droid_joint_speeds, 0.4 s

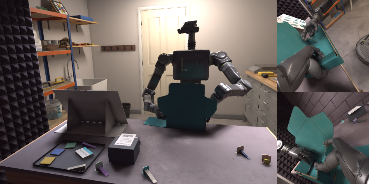R joints 13 24 -20 87 112 -34 -5, 502 -84 974, 6 99 -13, 99 -4 13, 79, tips 23 9 123, 21 106 124, 8 100 126, -10 41 66, -21 39 59. L joints 53 26 -49 73 82 -79 -58, 505 100 940, 0 0 -100, 0 100 0, 46, tips 15 -18 124, 21 -78 125, 4 -80 125, -13 -76 121, -27 -78 110. Torso joints 390. Base. Camera 1679 75 1414, -92 -30 -24, -30 95 -4

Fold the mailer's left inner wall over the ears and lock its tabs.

[0.00, 0.00, 0.00, 0.00, 0.00, 0.00, 0.00, 0.18, 0.000, 0.000, 0.000, 0.000, 0.000, 0.000, 0.000, 0.000, 0.000, 0.000, 0.000, 0.000, 0.000, 0.000, 0.000, -0.03, 0.01, 0.00, -0.03, 0.00, 0.02, -0.06, 0.63, 0.000, -0.004, 0.000, 0.000, 0.011, -0.001, 0.000, 0.008, 0.000, 0.000, 0.004, 0.000, 0.000, 0.009, 0.000, 0.000, 0.000, 0.000, 0.000]
